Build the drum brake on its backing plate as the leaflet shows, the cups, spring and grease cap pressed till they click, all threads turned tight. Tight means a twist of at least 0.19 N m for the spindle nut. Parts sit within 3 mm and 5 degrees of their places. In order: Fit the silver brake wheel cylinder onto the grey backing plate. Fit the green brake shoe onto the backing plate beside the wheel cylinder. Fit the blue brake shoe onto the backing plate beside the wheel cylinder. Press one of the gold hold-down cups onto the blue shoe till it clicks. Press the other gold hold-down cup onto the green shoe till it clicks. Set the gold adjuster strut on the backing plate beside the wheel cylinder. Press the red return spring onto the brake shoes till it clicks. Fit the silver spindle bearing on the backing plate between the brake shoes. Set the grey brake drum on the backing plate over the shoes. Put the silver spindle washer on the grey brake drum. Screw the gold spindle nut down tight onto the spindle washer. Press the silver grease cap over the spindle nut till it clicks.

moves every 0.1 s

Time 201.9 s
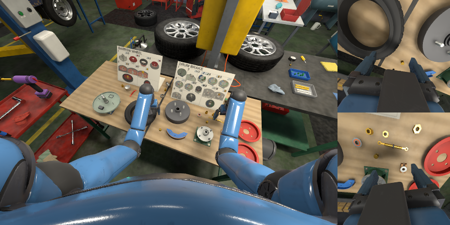C558 R587686353500600500600500497094e563648280 L466686364500600500600500497094e451646288

hold
R500500499500505500500 L500499493501501500500
R501500497501512500500 L501497482503502499500
R502501496501516500500 L502496474505503498500
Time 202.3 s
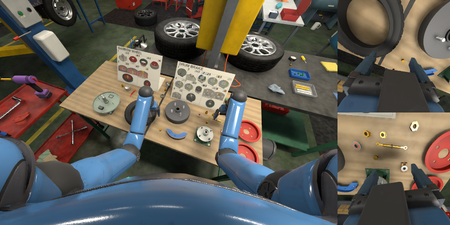C558 R587686352500600501599500485094e562648279 L466685359501600503600499495094e450648283

R501501495501516500460 L502496471505503498500
R501500495501516500460 L501495468505503498500
R502500496501517500460 L501494464506504499500
R502501497501517500500 L501494462506504499500
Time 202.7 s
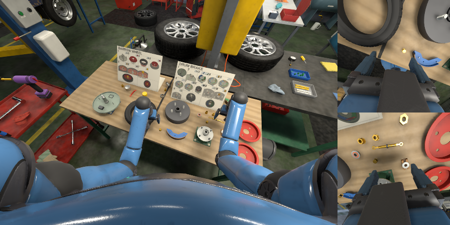C558 R588687351500600502592500460086e562649277 L467683344504599512599498489094e448654267

R502501496500517500500 L501493462505504499500
R501501496500517500467 L501492464504504499500
R501501496501517500500 L501492467503504498500
R501501496501517500500 L501492468503503498500
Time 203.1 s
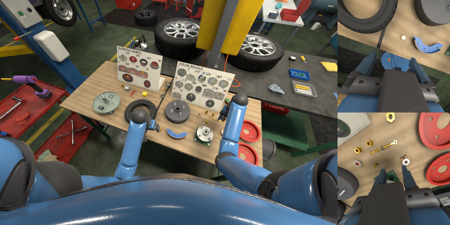C558 R588687349501600503578501438045e562650276 L467679329507598519599496483094e444656251

R502501496501517500500 L501491467503503499500
R502501497501517500500 L501491468503503499500
R501501496501516500500 L502492471503502499500
R501501496501516500500 L501494475502502499500
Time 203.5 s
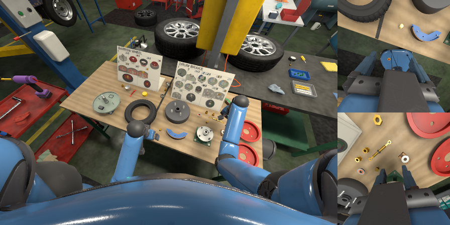C558 R589688348502600504560502420045e561651274 L468675315509597523598496479094e439656236

R502501496501517500500 L501495481502502499500
R502501497501517501500 L500496488
R502501497501517501500
R502501497501517500500
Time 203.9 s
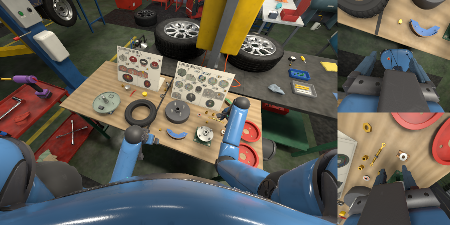C558 R590688346502600505537504407045e561651272 L468674311510596525597496478094e436654231

R502501496501517500500
R501501496501516501500
R501501496501516501500
R501501497501511500500
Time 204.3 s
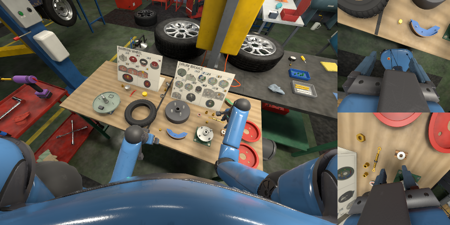C558 R591689344502600506513505401045e561652270 L468674311510596524597495478094e436654231

R500500499501505500500
R500500500500501500500
R500500500
hold
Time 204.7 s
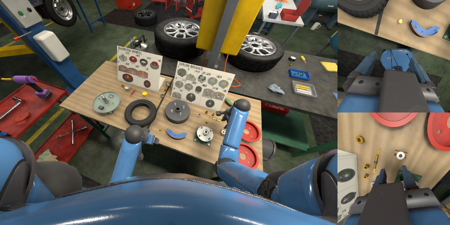C558 R591689344503600506511506401045e561652269 L468674311510596524597495478094e436654231

R500496500 L500497500
R500489500e500491500 L500490499e500491501
R500482500e500482500 L500482500e500482500
R500477500e500478500 L500477500e500478501
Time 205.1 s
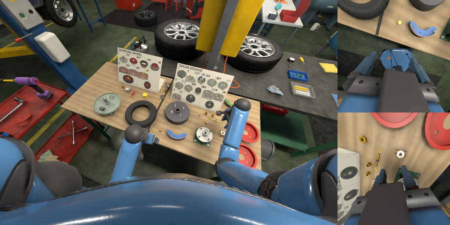C558 R591688344503600506511506401045e561653269 L468673311510596524597495478094e436656231

R500477499e500479500 L500477499e500479501
R500480500e500480500 L500480500e500479500
R500487500e500483499 L500487500e499482498
Le499491498
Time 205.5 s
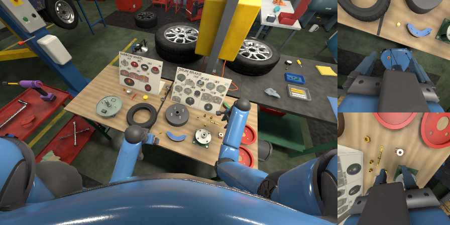C558 R591689344503600506511506401045e561653270 L468674311510596524597495478094e436655231

hold
L500500500
hold
hold
hold
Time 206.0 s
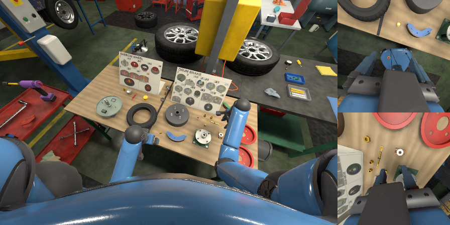C558 R591689344503600506511506401045e561652269 L468674311510596524597495478094e436654231

B503502503
B508504507
B513507510
B516510513
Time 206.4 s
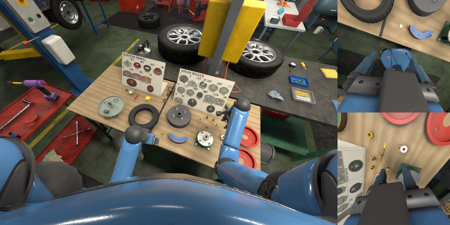C558 R590689345502600506511506401045e561652269 L468674311510596525597496478094e436655231

R498501503 B520512517
B524514520
B528516523
B530518526
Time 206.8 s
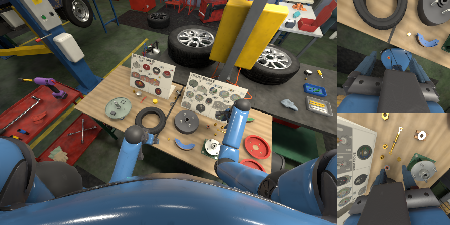C558 R590689345503600506511506401045e562652267 L468674311510596525597496478094e437654230

B532520528
B535521530
B537522531
L499500501 B538523532
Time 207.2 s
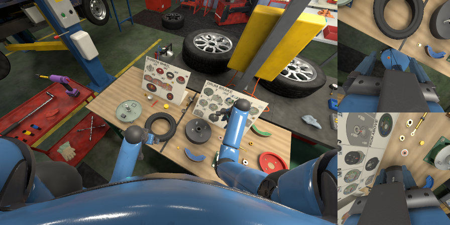C558 R590689344503600506511506401045e562652266 L468674311510596524597496478094e437654229

B539524533
B539524534
B538524533
B538523532
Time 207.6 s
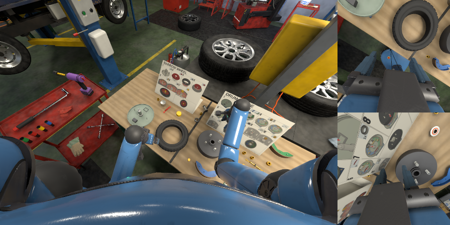C558 R591689344503600506511506401045e562652266 L468674311510596524597495478094e438654229

B537522531
B535521530
B533520528
B531518526
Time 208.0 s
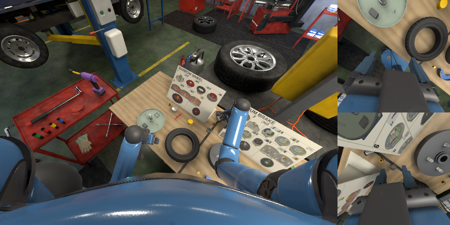C558 R591689344503600506511505401045e562652267 L468674311510596524597495478094e437654229

B527516524
B524514521
B520512517
B516510514
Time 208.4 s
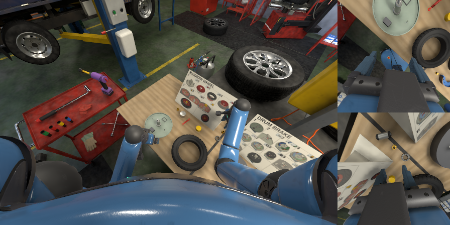C558 R591689344503600506511505401045e562652268 L468674311510596524597495478094e437654229

B512507510
B508504507
B504502503
hold
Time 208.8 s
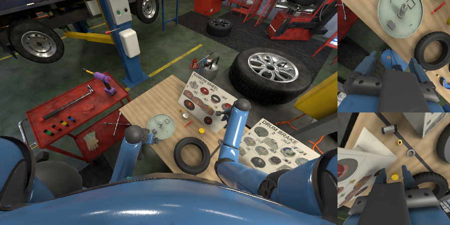C558 R591689344503600506511505401045e561652269 L468674311510596524597495478094e437654230

hold
hold
hold
hold
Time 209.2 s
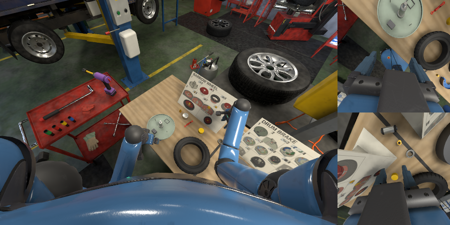C558 R591689344503600506511506401045e561652270 L468674311510596524597496478094e436654231

R511500498500506500500
R523500494500512500500
R528498494500515500500
R529496496500516500500
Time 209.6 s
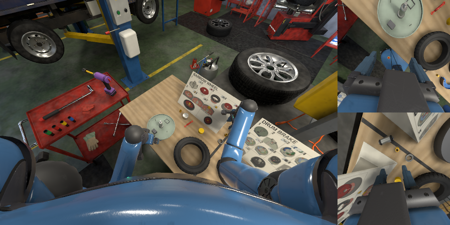C558 R600688343503600506493506400045e563652270 L468674311510596524597495478094e436654231

R529494499500517501500
R528491503501517501500
R527488508500516500500
R525486511500516500500
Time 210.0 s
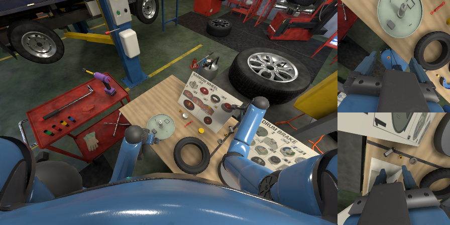C558 R612684345504600505468506405045e569649275 L468674311510596524597495478094e436654231

R523487514500516501500
R523489517500516501500
R522492519500517501500
R521496520500517501500
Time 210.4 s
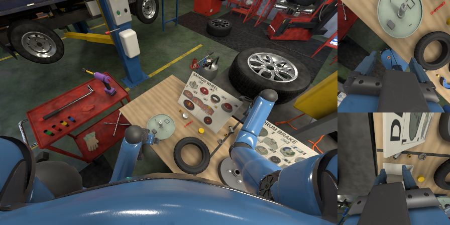C558 R622680352503600504445505417045e577643285 L468674311510596524597495478094e436654231

R519503519500517501500
R517509517500517500500
R513516513500517500500
R510521510500517500500
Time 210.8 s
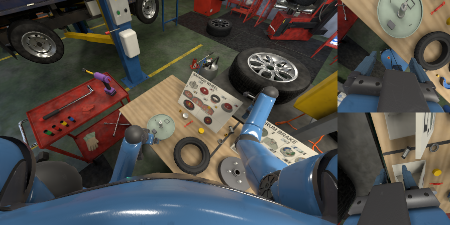C558 R629686359502600502425503434045e583636292 L468674311510596524597495478094e436654231

R506527505499517500500
R502530501499517500500
R496530496500517500500
R492529493500516500500
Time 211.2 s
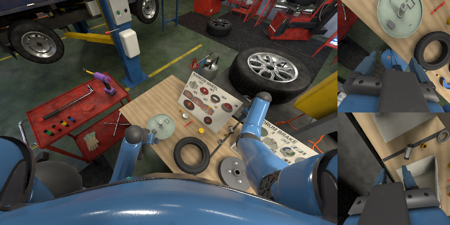C558 R629698359502600500410502456045e584635293 L468674311510596524597495478094e436654231

R488526489500516500500
R485522486500516500500
R482519483500516501500
R480516482500515501500
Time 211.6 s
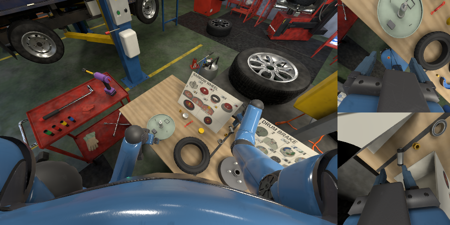C558 R622708353501600500402501479045e579640287 L468674311510596524597495478094e436654231

R482512485500512501500
R486507489500509501500
R493503494
R498501499500501500500
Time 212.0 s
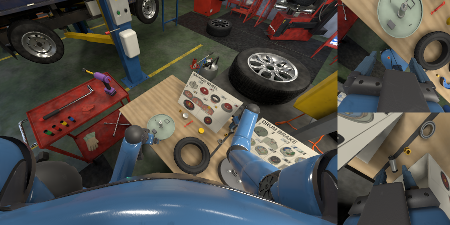C558 R618711349500600500400500490045e575645282 L468674311510596524597495478094e436654231

hold
hold
R501510499
R501520499500499501500
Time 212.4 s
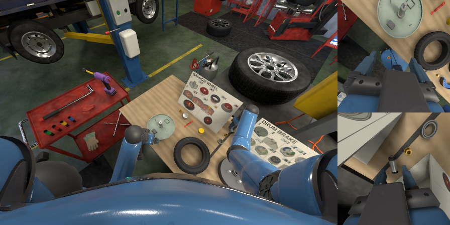C558 R618714349500600499400500490045e575645282 L468674311510596524597495478094e436654231

R501523499
R501521500501499500500
R501517500
R500512500
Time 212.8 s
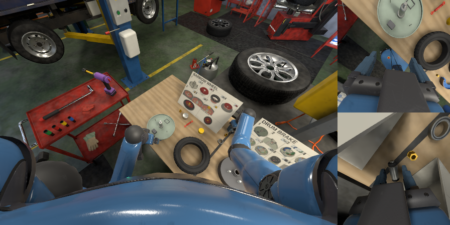C558 R618723348499600500401499489045e576643283 L468674311510596524597495478094e436654231

hold
R500501500
hold
hold
R500500500500500500460
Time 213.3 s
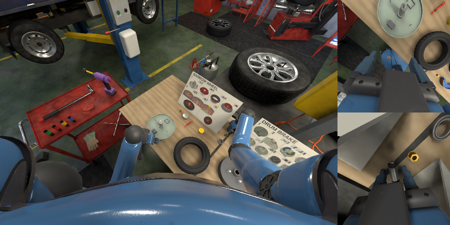C558 R618724349500600500401500489045e576643284 L468674311510596524597495478094e436654231

R500500500500500500460
R500499500500500500460
R500499500500500500463
hold
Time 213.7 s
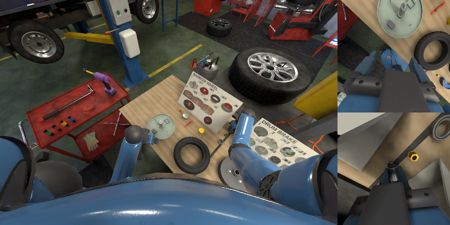C558 R618724349500600500401500489023e576643284 L468674311510596524597495478094e436654231

hold
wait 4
R500490500
R499479499500501500500
R496470498500503501500
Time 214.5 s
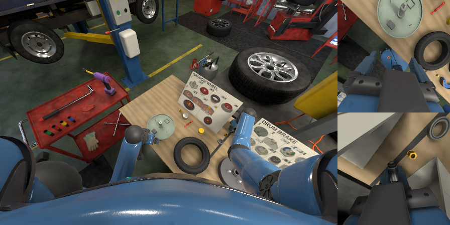C558 R618720348500600500401500489023e575644282 L468674311510596524597496478094e436654230

R492468496499506503500
R487477494499511506500
R483488492499515507500
R481493491498516508500
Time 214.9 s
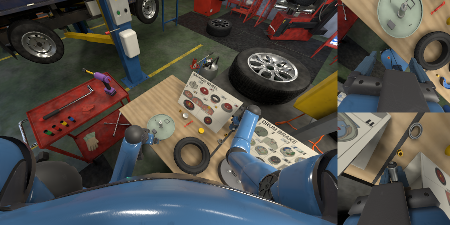C558 R613710346492600500400492505023e574646279 L468674311510596524597495478094e436654231

R479494489498516508500
R478494486499516506500
R475494482500515505500
R473494481501508501500
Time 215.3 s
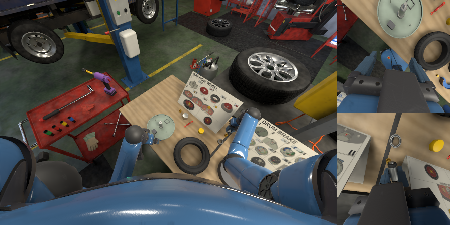C558 R602707340483599502406483529023e569650272 L468674311510596524597496478094e436654230

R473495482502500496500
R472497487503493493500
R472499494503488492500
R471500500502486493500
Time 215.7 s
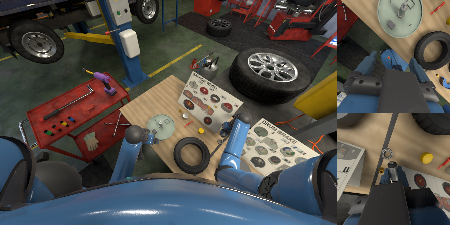C558 R591706334492600505403491520023e559654261 L468674311510596524597496478094e436654231

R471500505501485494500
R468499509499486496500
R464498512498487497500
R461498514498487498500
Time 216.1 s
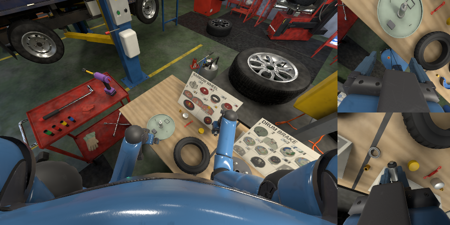C558 R576706338499600503400499499023e555655260 L468674311510596524597496478094e436654231

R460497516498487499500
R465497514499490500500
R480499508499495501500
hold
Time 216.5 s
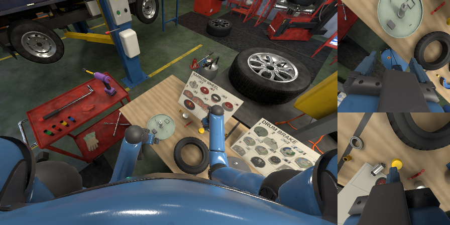C558 R562705343500600500401500485000e553654264 L468674311510596524597495478094e437654231

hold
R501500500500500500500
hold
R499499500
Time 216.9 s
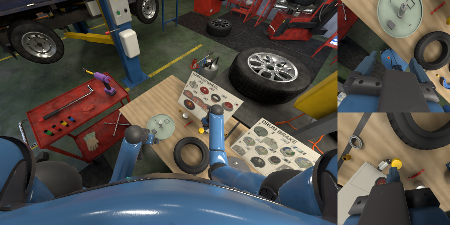C558 R562705344499600500401499484000e553654265 L468674311510596524597496478094e436654231

hold
R500500500500497500500
R502501500500490500500
R503502500500484500500
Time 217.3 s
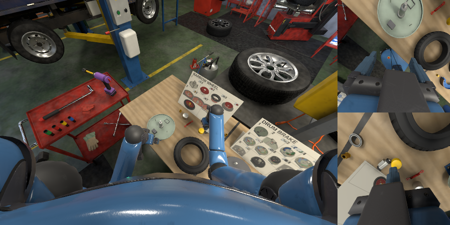C558 R562705344499600500403499478000e553654264 L468674311510596524597495478094e436654231

R504502501500482500500
R503502501500482500540
R503502501500482500540
R503502501500482500540
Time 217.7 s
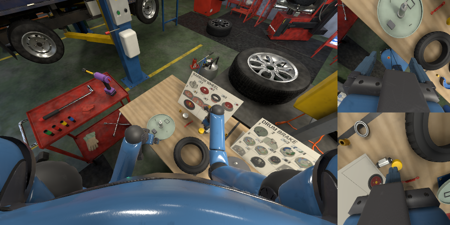C558 R564706344499600500412499452008e553654265 L468674311510596524597495478094e436654231

R503502501501481500535
R503502501501481500500
R503501501500482500500
R503501501500482500500
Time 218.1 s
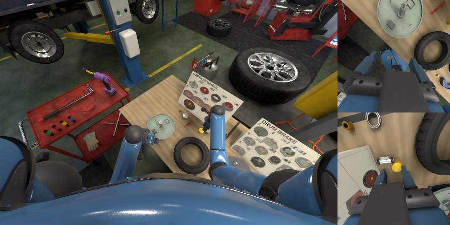C558 R565707345499600500430500429043e554654266 L468674311510596524597495478094e436654231

R503502501500482500500
R503502501500482500500
R503502501500482499500
R503502501500482499500
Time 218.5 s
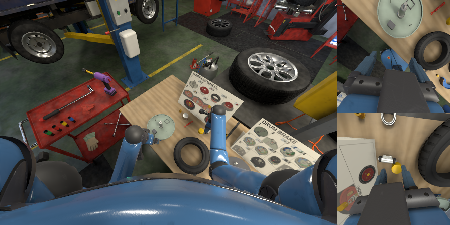C558 R566708345500600500452500412043e554654266 L468674311510596524597495478094e436654231

R503501501500482500500
R503501501500482500500
R503502501500482500500
R503502501500482500500
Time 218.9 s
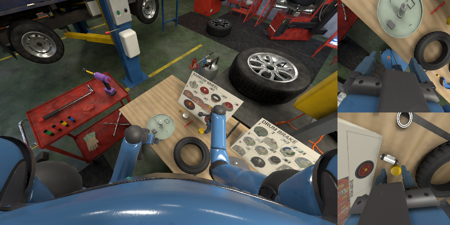C558 R568709345500600500479500402043e555653267 L468674311510596524597495478094e436654231

R503502501500482500500
R503502500500482500500
R503502500500482500500
R503502500500482500500
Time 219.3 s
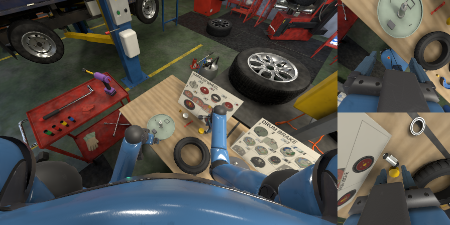C558 R569710346500600500507500400043e555653267 L468674311510596524597495478094e436654231

R503502501500482500500
R503502501500482500500
R503502501500482500500
R503502501500482500500
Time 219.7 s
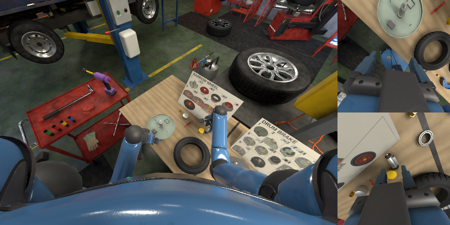C558 R570711346500600500534500406043e555653268 L468674311510596524597495478094e436654231

R503502501500482500500
R503501501500482500500
R503501501500482500500
R503501501500486500500
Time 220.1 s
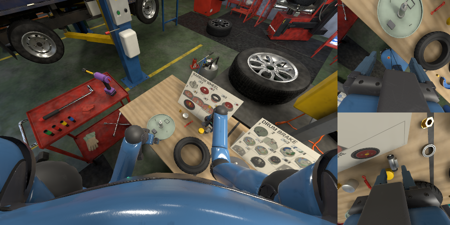C558 R572712347500600500559500419043e556653269 L468674311510596524597495478094e436654231

R501501500500493500500
R500500500
hold
hold
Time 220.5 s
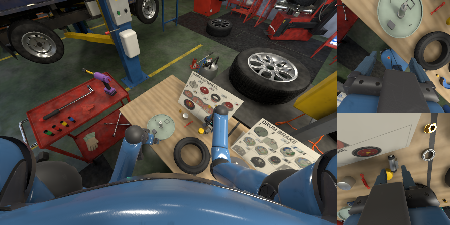C558 R572712347500600500564500423043e556653269 L468674311510596524597495478094e436654231

R500509500
R501517500
R501517500
R500513501501500500500
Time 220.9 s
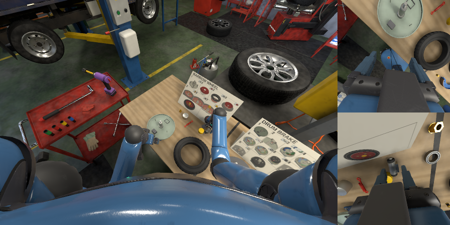C558 R572719347500600500564500423043e556653269 L468674311510596524597495478094e436654231

R500511500
R500511499
R500512500
R500511500
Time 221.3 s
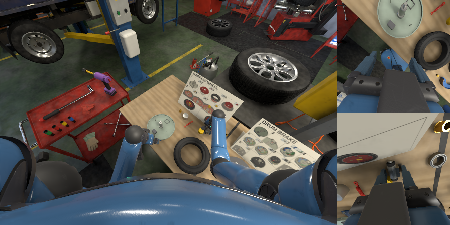C558 R572724347500600500564500423043e556653270 L468674311510596524597495478094e436654231

R500506500
hold
hold
R500499500500500499460
R500500499500500500460
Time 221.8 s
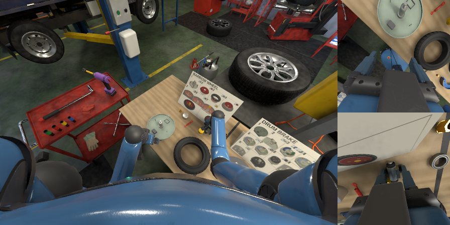C558 R572725347500600500564500423043e556652270 L468674311510596524597495478094e436654231

R500500499500500500460
R500500500500500500461
hold
hold
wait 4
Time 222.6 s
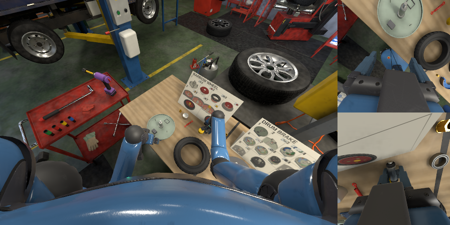C558 R572725347500600500564500423030e556652270 L468674311510596524597495478094e436654231

R500490500
R500481500
R500477500
R500477499
